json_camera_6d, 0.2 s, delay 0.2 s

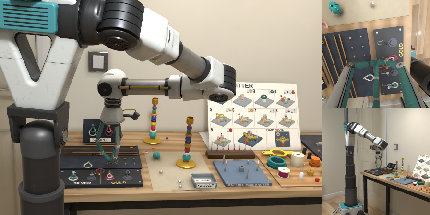R -182 185 1432, -7 94 33, -48 26 -84, 0, tips 0 -5 199, 5 4 199, -6 4 199. Base. Camera 720, 7 -94 -33
{"arm": {"position": [-0.182, 0.185, 1.432], "rotation": [0.874, 0.218, -0.435, -0.481, 0.257, -0.838], "gripper": 0.000, "thumb": [0.000, -0.005, 0.199], "index": [0.005, 0.004, 0.199], "middle": [-0.006, 0.004, 0.199]}, "base": [0.000, 0.000, 0.000]}

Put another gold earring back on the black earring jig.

{"arm": {"position": [-0.131, 0.199, 1.408], "rotation": [0.970, -0.013, 0.245, 0.235, 0.334, -0.913], "gripper": 0.000, "thumb": [0.000, -0.003, 0.200], "index": [0.004, 0.003, 0.198], "middle": [-0.004, 0.003, 0.199]}, "base": [0.000, 0.000, 0.000]}
